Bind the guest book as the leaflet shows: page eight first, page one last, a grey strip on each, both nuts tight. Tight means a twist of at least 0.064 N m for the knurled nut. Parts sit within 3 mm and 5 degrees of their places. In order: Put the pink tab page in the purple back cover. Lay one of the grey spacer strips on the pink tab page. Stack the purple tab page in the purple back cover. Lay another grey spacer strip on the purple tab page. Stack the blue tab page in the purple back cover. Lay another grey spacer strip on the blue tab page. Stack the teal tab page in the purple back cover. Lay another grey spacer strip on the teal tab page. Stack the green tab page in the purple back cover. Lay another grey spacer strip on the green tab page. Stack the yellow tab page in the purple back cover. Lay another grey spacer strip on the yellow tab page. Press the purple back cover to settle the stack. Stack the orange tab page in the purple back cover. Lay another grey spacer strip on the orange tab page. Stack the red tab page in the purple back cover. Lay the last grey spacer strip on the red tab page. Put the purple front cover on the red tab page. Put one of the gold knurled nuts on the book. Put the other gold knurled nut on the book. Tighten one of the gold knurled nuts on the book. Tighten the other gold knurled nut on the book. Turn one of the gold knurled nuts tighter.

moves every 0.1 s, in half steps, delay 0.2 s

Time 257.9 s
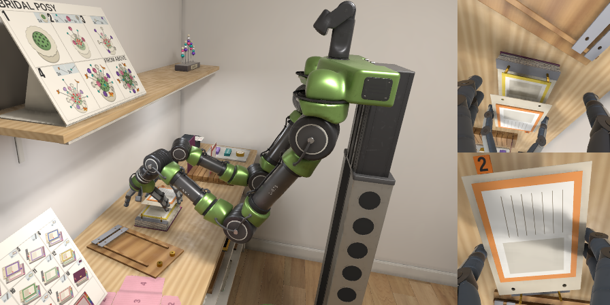C521 R440672563500600499598500481126t500427645i512572646m488572646e539646567 L429663527504595532400504503126t500579643i512423645m488423644e518645479

L456508463490454493500
L456510463490454493500
L458510463490452493500
L459512462490452493500
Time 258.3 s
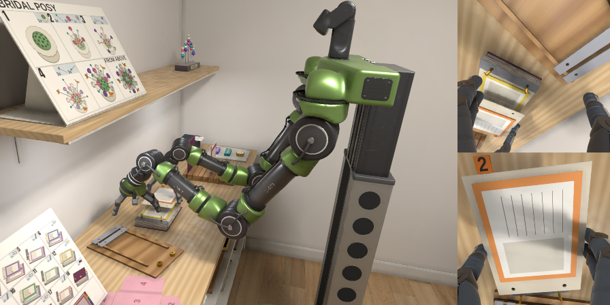C521 R440672563500600499598500481126t500427645i512572646m488572646e539646567 L421665521501596527404508475126t500579643i512423645m488423644e513642481

R500498496 L461512463489452495500
R496498476 L461514465489454495500
R493498452503500499500 L464518469488454496500
R489498432 L469520473487454496500
